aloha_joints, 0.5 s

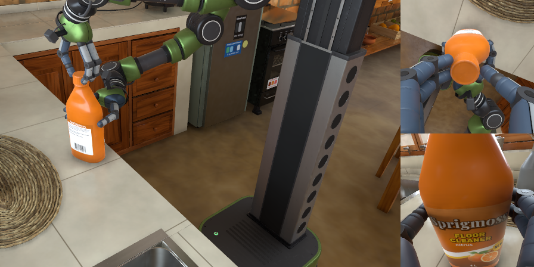R joints 15 17 55 90 -79 -14, 702 -186 1027, 91 41 -8, 41 -91 0, 90, tips 0 -53 145, 12 54 147, -12 54 147. L joints -30 62 31 27 -66 132, 706 -189 1152, 1 4 -100, 29 -96 -3, 36, tips 0 27 145, 12 -27 146, -12 -27 146. Torso joints 794. Camera 1072 636 1556, -59 -60 -54, -75 66 9
[-0.528, 1.091, 0.541, 0.467, -1.144, 2.298, 0.29, 0.000, 0.027, 0.145, 0.012, -0.027, 0.146, -0.012, -0.027, 0.146, 0.264, 0.296, 0.963, 1.570, -1.374, -0.252, 0.72, 0.000, -0.053, 0.145, 0.012, 0.054, 0.147, -0.012, 0.054, 0.147, 0.794]

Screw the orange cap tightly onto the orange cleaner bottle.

[-0.668, 0.906, 0.857, -0.189, -1.024, 2.925, 0.27, 0.000, 0.026, 0.146, 0.012, -0.024, 0.147, -0.012, -0.025, 0.146, 0.264, 0.297, 0.962, 1.568, -1.374, -0.254, 0.60, 0.000, -0.016, 0.140, 0.012, 0.023, 0.145, -0.012, 0.022, 0.145, 0.794]
